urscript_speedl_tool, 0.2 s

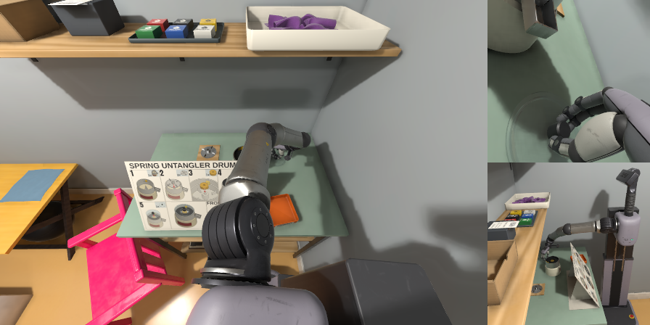R 176 665 568, 0 100 0, -68 1 73, 14, tips 13 26 104, 19 54 105, 4 53 105, -8 36 47. Base. Head -86 52. Camera 694, 0 78 62, 100 0 0

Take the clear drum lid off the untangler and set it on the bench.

speedl(in_tool([0.001, 0.001, 0.004, 0.00, 0.00, 0.00]), a=5)
rq_move(212)
set_thumb([-0.006, -0.080, 0.025])
set_index([0.004, 0.042, 0.013])
set_middle([0.000, 0.032, 0.015])
set_ring([0.000, 0.000, 0.000])
set_base([0.000, 0.000, 0.00])
set_head([0.00, 0.00])
